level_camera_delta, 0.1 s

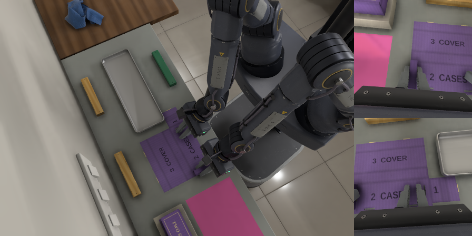R 14 1004 326, -46 86 -23, -45 -1 89, 14. L 81 1001 196, -45 86 -24, -46 1 89, 16. Base. Camera 1021, 0 93 36, 100 0 0

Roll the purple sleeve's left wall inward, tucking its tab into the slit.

R500507500500500499501 L499501502501500500499 B500500500
